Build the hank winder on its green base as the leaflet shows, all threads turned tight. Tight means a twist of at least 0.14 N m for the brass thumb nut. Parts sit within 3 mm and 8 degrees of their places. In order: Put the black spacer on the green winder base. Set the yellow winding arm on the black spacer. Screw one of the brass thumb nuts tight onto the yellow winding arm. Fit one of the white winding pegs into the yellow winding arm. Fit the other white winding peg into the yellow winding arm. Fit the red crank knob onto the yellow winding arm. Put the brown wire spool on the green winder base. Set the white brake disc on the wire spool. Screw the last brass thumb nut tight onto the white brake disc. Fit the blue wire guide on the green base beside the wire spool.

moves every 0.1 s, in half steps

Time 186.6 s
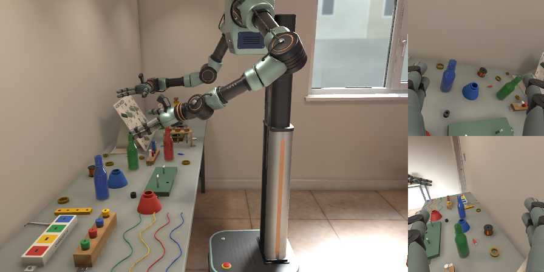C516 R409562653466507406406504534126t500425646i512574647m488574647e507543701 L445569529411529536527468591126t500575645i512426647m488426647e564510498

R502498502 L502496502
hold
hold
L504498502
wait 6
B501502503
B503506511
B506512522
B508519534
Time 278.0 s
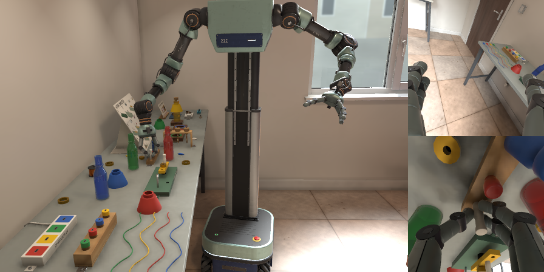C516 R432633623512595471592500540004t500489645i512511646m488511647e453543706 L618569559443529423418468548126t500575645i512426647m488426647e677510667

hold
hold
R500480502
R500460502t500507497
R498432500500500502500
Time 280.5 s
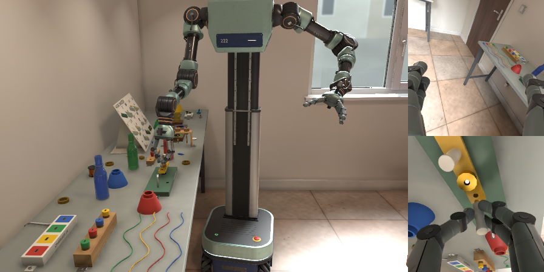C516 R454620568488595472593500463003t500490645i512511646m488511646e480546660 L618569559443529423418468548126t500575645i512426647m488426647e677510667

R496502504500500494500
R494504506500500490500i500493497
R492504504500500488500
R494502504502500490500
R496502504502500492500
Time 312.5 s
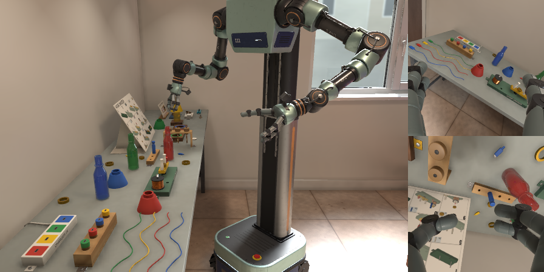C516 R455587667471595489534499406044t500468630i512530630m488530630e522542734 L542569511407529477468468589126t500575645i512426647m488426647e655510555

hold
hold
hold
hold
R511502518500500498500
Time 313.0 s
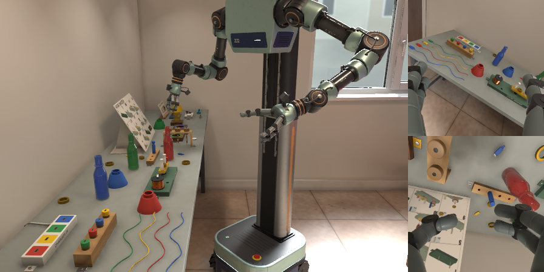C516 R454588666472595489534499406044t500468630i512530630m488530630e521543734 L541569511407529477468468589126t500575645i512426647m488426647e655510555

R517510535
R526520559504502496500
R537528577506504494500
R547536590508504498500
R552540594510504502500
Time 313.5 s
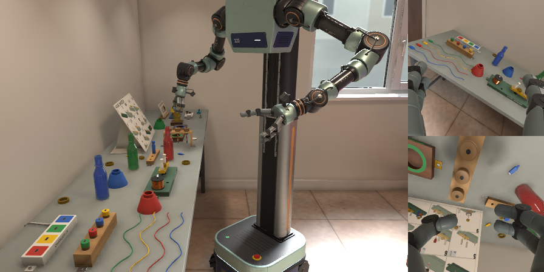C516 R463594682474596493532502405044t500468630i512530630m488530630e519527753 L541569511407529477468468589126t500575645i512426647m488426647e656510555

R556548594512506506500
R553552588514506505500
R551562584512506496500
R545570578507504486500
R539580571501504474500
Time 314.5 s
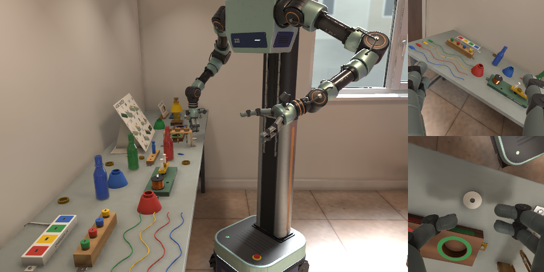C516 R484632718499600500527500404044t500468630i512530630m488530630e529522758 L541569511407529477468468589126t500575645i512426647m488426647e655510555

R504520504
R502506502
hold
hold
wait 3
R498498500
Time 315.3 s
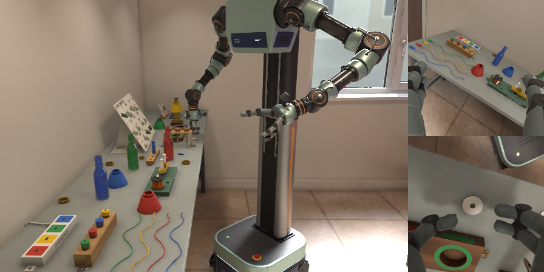C516 R484635718500600500527500404044t500468630i512530630m488530630e530524756 L542569511407529477468468589126t500575645i512426647m488426647e656510555

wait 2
R500500500
hold
R500504502
R500514506
R500524508
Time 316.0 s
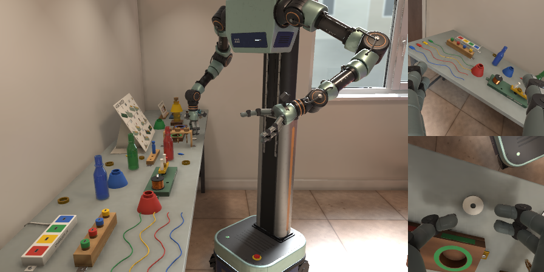C516 R484635718500600500527500404044t500468630i512530630m488530630e530525755 L542569511407529477468468589126t500575645i512426647m488426647e656510555

R500530508
R500530506
R500528504
R502520502
R500510500
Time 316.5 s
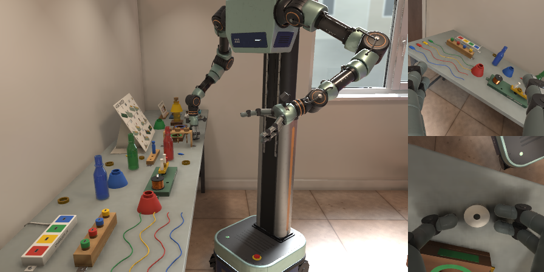C516 R484643720500600500527500404044t500468630i512530630m488530630e532530751 L542569511407529477468468589126t500575645i512426647m488426647e656510555

R500506500
hold
R500502502
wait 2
Rt500506500i500496501m500496501
hold
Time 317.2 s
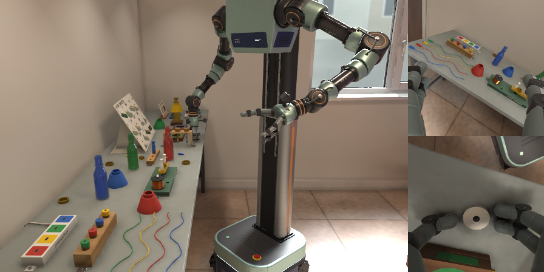C516 R484644720500600500527500404043t500469630i512530630m488530630e532531750 L542569511407529477468468589126t500575645i512426647m488426647e656510555

Ri500495500m500495500
R500502502t500503500i500495500m500495500
Rt500502500i500495500m500495500
Rt500502500i500495500m500495500
Rt500502500i500495500m500495500
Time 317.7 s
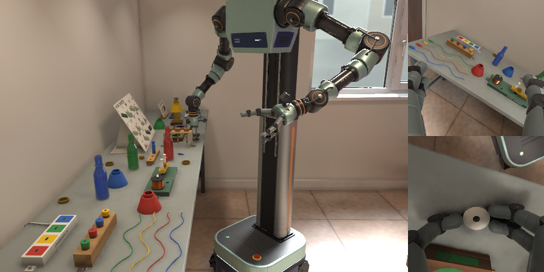C516 R484644720500600500527500404031t500475630i512523630m488523630e532531750 L542569511407529477468468589126t500575645i512426647m488426647e656510555

Rt500503500i500495500m500495500
Rt500503500i500495500m500495500
Rt500499500i500501500m500495500
Rt500501499i500499500m500499500
Rt500503498i500498499m500499499
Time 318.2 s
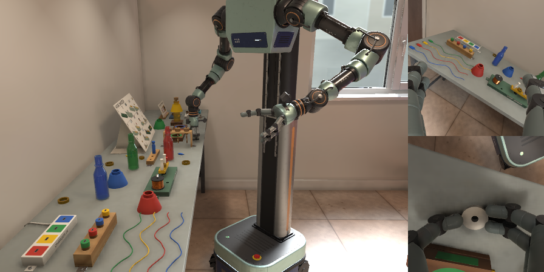C516 R484644720500600500527500404026t500475630i512520630m488518631e532531750 L542569511407529477468468589126t500575645i512426647m488426647e656510555

Rt500504498m500499499
Rt500505499i500496499m500497499
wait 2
R500498500
R500496500
R500490500
R500480500
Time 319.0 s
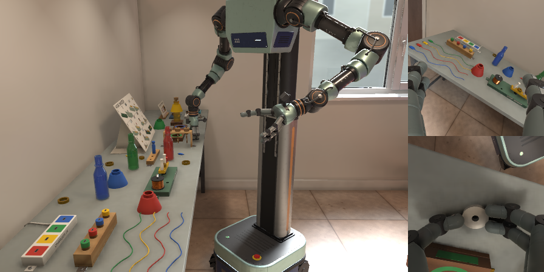C516 R484644720500600500527500404025t500477630i512519631m488519631e532530751 L542569511407529477468468589126t500575645i512426647m488426647e656510555

R498470500i500497499
R492458496500500502500t500503499m500498499
R477436485502500508500
R465420475505500516500
R455410464505502524500t500503498
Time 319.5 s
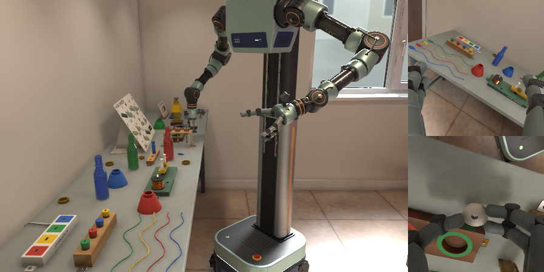C516 R479630717494600502527504404024t500477630i512519631m488517630e528522758 L542569511407529477468468589126t500575645i512426647m488426647e656510555

R448408454503502530500
R442414446501502528500t500504498
R438422440499502522500i500496498m500498499
R431432431495502514500t500505498i500495498m500497499
R427442421490502508500
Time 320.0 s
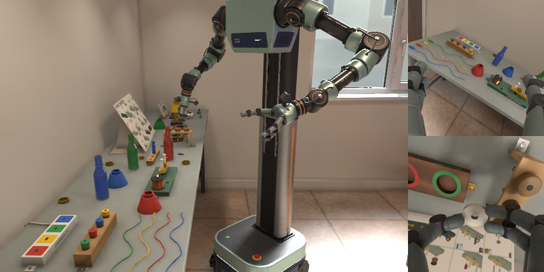C516 R463607701472596502524509403024t500477630i512519631m488517630e519518760 L542569511407529477468468589126t500575645i512426647m488426647e656510555

R431456415490502504500
R433466408488500502500
R438478402488500502500
R444486398488502500500
R450494392488502498500
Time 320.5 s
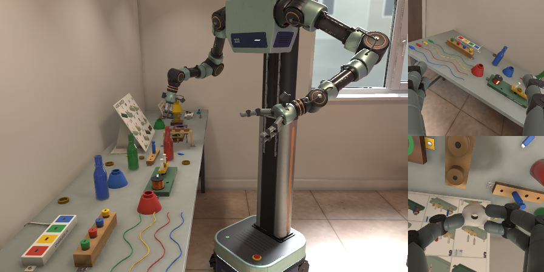C516 R446600679470595494523501403024t500477630i512519631m488517630e516539738 L541569511407529477468468589126t500575645i512426647m488426647e656510555

R456502392488500496500
R466510389486500497500
R472516389488500498500
R480518395492502500500
R488516404492502502500
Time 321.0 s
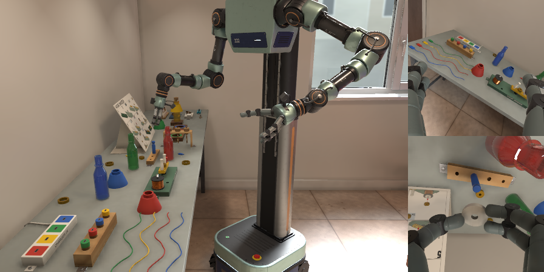C516 R435602645473595483521489403024t500477630i512519631m488517630e514551704 L541569510407529477468468589126t500575645i512426647m488426647e656510555

R493514430
R496510456496500504500
R499504482
hold
R500498504500500500500
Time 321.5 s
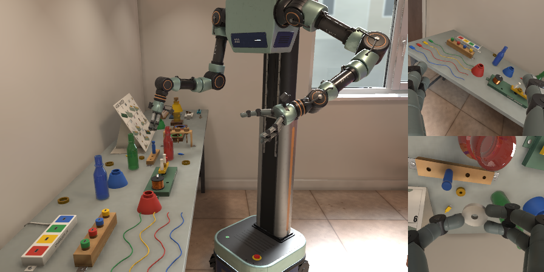C516 R434605634471594481521487403024t500477630i512519631m488517630e515552693 L542569510407529477468468589126t500575645i512426647m488426647e656510555

hold
B501500501
B506505509
B514513525
B524522542
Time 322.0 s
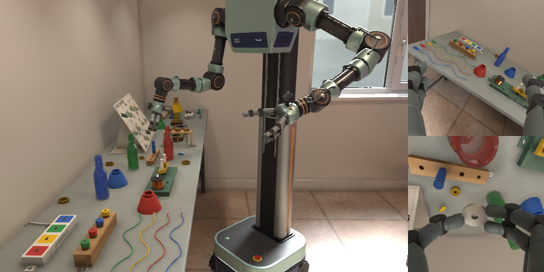C516 R434605627472594479524486404024t500477630i512519631m488517630e513552688 L545568508408529474465469588126t500575645i512426647m488426647e658510555

B531529555
B536534563
B537536566
B535534563
B530529557
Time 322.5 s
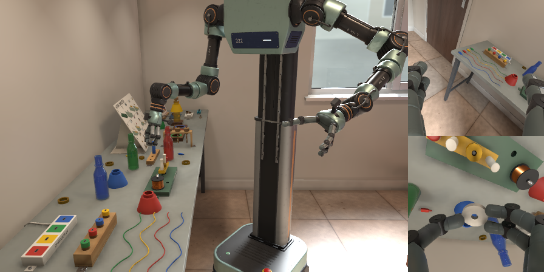C516 R441605574477594475544487411024t500477630i512519631m488517630e505552647 L574570479415530456448468579126t500575645i512426647m488426647e677510550

B522521542
B514514527
B505505510
hold
R496500506
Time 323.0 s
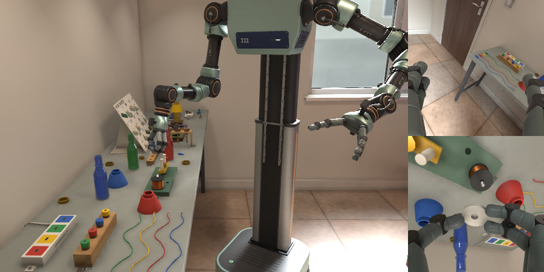C516 R450605548479594472553487416024t500477630i512519631m488517630e505552632 L593570468421529447439468573126t500575645i512426647m488426647e684510550

hold
hold
hold
hold
hold
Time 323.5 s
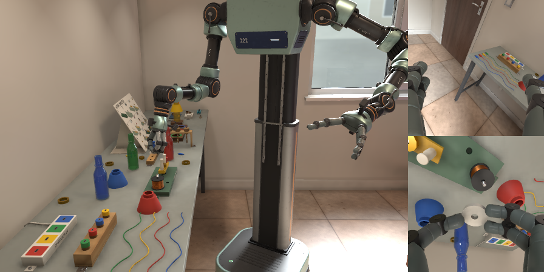C516 R449605548479594472553487416024t500477630i512519631m488517630e505552632 L592570469421529447439468573126t500575645i512426647m488426647e684510550

hold
hold
R502516494508500494500
R505534482516500487500
R507546472523500481500
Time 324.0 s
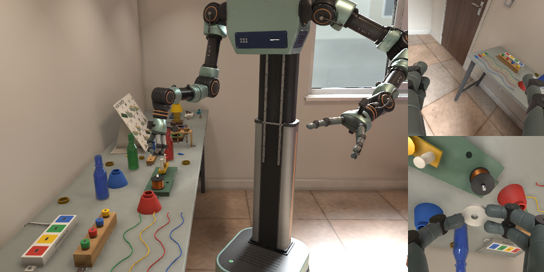C516 R450607548482595476553488416024t500477630i512519631m488517630e503551626 L592569470421529447439468573126t500575645i512426647m488426647e684510550

R509554472531500477500
R507552478529500479500
R506544488521502485500
R504532498514502489500
R502514502
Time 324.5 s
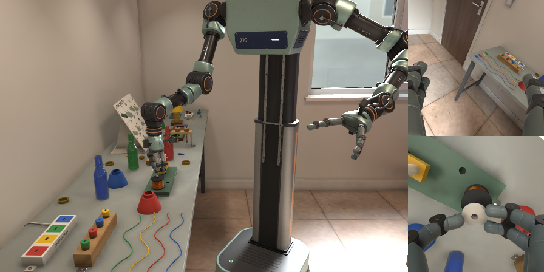C516 R452622542500600500551500414024t500477630i512519631m488517630e495544607 L592570469421529447439468573126t500575645i512426647m488426647e684510550

hold
hold
hold
R498502502500500506500
R500504500501500518500
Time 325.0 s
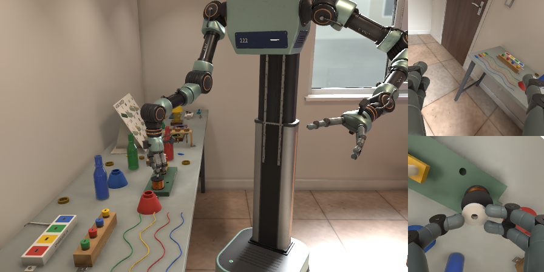C516 R452622542499600500551501414024t500477630i512519631m488517630e495544606 L592569469421529447439468573126t500575645i512426647m488426647e684510550

R504504500501500524500
R506504500501500522500
R502504500501500516500
R500504502
R498504502
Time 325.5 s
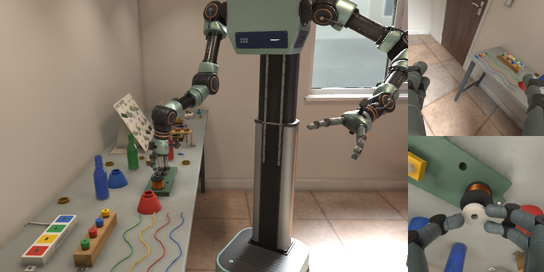C516 R452624541483599501550510414024t500477630i512519631m488517630e502546607 L592569469421529447439468573126t500575645i512426647m488426647e684510550

R498506502
R498506502
R500508504
R500508502
R500508502
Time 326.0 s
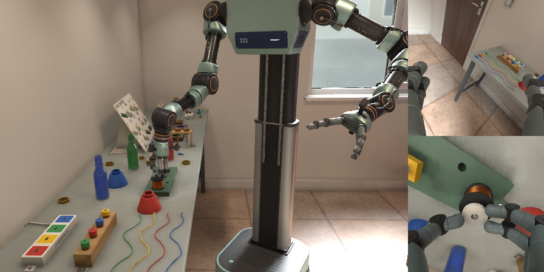C516 R452626541483599501550510414024t500477630i512519631m488517630e501545606 L592569469421529447439468573126t500575645i512426647m488426647e684510550

R500508502
R500508504
R500506504
R500504502
R500502502
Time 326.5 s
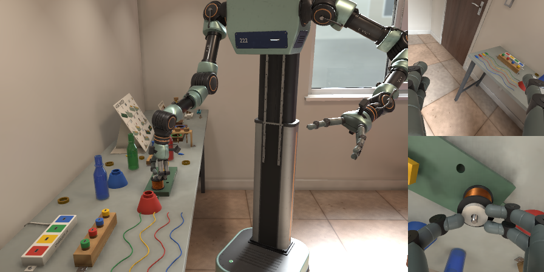C516 R452628541483599501550510414024t500477630i512519631m488517630e501545606 L592569469421529447439468573126t500575645i512426647m488426647e684510550

hold
hold
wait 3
R500500504
hold
hold
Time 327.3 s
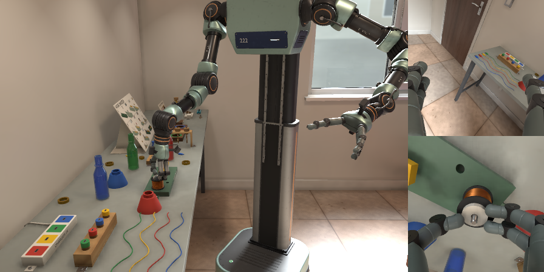C516 R452629541483599501550509414024t500477630i512519631m488517630e501545606 L592569469421529447439468573126t500575645i512426647m488426647e684510550

Rt500504499i500497500m500500501
Rt500497507i500508510m500509510
Rt500474517i500529518m500532518
Rt500454516i500549517m500549515
R500510506t500458508i500553511m500550508
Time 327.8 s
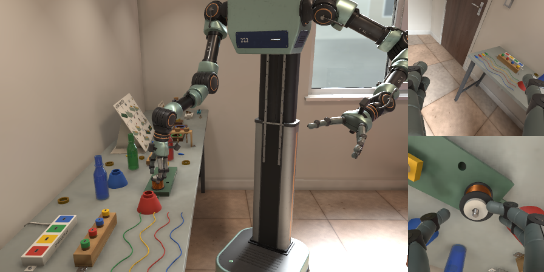C516 R452625542482598500550509414075t500445648i512522643m488552649e501545606 L593569470420529447440468573126t500575645i512426647m488426647e684510550

Rt500472499i500547508
Rt500487498i500546503m500514498
R504536500t500493499i500551498m500505499
Ri500540493
R496490496t500508500i500501496m500492500
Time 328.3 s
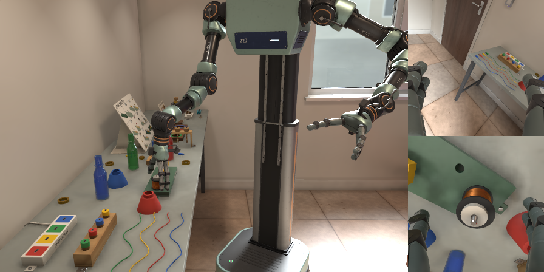C516 R452629541484599501550509414126t500425646i512575646m488573647e501545606 L591570468421530447439468573126t500575645i512426647m488426647e684510550

R500466508498500502500t500512500i500490499m500488500
R495450526494500502500i500488500m500489499
R482444557490502502500t500510499i500489500m500490499
R467446583484504503500t500507499i500488500m500489500
R460462602478508505500t500506499i500488500m500488500
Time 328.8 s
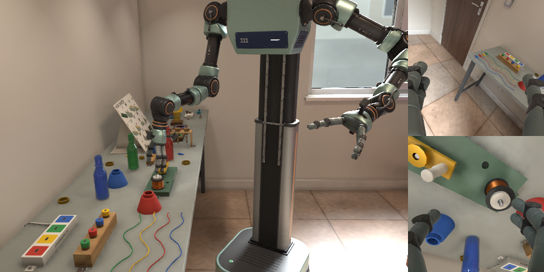C516 R449617551481598494549504413099t500441646i512557647m488557646e503550621 L592569469421529447439468573126t500575645i512426647m488426647e684510550

R460472616476512507500t500506500i500488500m500488500
R463480623478514509500t500507500i500488500m500488500
R469484623486516511500t500508500i500488500m500488500
R473488623494518506500t500508500i500489500m500489500
R475490623502520504500t500509500i500495500m500495500
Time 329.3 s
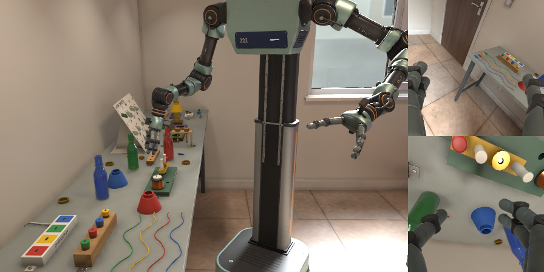C516 R438612586472595483535494407069t500452646i512538647m488538647e496547661 L592569470421529447439468573126t500575645i512426647m488426647e684510550

R474494619506520502500t500509500i500496500m500496500
R475496623506522502500t500509500
R475498623506522500500t500499500i500497500m500497500
R471502621508520496500t500502500i500495500m500495500
R462506617510520488500i500499500m500499500
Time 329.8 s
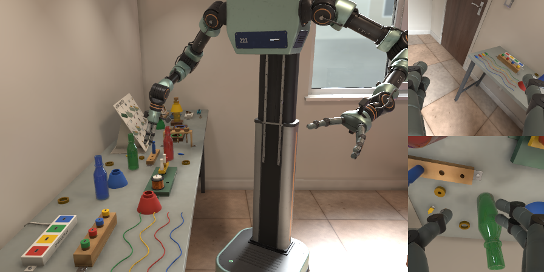C516 R431612618471596495517500401058t500459646i512534647m488534647e481526686 L592569469421529447439468573126t500575645i512426647m488426647e684510550

R452522604509518480500t500505500i500498500m500498500
R441544586507516472500t500502500i500502500m500502500
R444564558503514470500t500503500
R459578532501514474500
R481584515501510478500
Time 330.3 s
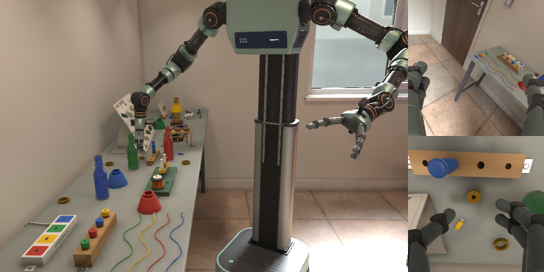C516 R418628636495600501502501400055t500463646i512535647m488535647e473525681 L592569469421529447439468573126t500575645i512426647m488426647e684510550

R496568504501504486500
R500544502
R502522502
hold
hold
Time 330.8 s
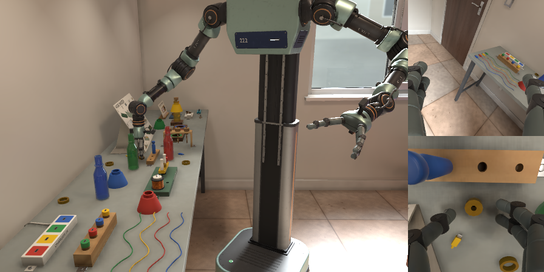C516 R418636636499600502502502400055t500463646i512535647m488535647e475533670 L592569469421529447439468573126t500575645i512426647m488426647e684510550

R500498502
R500498502t500505500i500495500m500495500
R502498506498500500500
R504502508496500498500t500505500i500495500m500495500
R504510508t500505500i500495500m500495500
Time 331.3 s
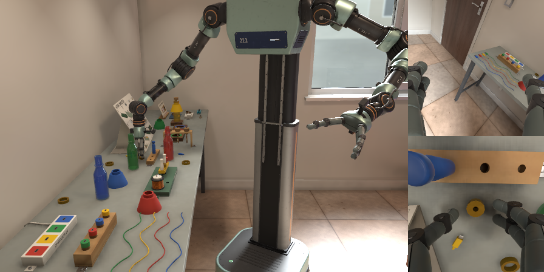C516 R419636637500600500502500400045t500468646i512530647m488530647e475533671 L592569469421529447439468573126t500575645i512426647m488426647e684510550

R502516506t500505500i500495500m500495500
R502516502t500506500i500495500m500495500
R500510500t500506500i500495500m500495500
R500504502t500506500i500495500m500495500
Rt500506500i500495500m500495500
